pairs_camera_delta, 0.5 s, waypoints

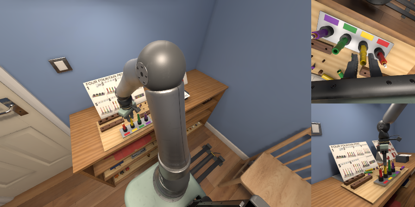R -167 101 689, 0 70 71, -48 63 -61, 21. Base. Camera 690, 0 -70 -71

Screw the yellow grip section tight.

position x=+0 y=+0 z=-1 rotation rx=+0.0 ry=-32.3 rz=-33.0 | base forward=+0 left=+1 turn_left=+0.0
